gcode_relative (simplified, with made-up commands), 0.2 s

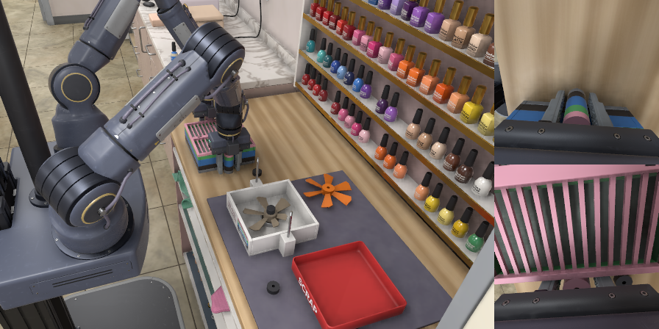R 432 96 14, -1 0 -100, 100 -1 -1, 43. L 434 302 14, 0 0 -100, 100 -2 0, 39. Base. Camera 141 -803 755, 29 74 -61, 94 -34 3

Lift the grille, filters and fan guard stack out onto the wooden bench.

T2 G91 G1 X0.0 Y0.0 Z0.0 A0.0 B0.0 C0.0 S42.8
